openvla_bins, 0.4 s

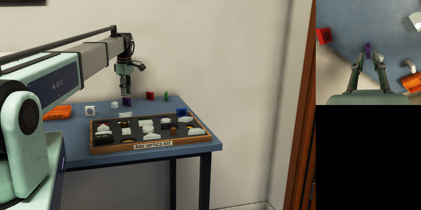R -145 -62 1384, 2 94 33, -46 30 -84, 26. Base. Camera 462, -2 -94 -33

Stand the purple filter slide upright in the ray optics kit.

128 133 130 128 130 129 69 128 128 128
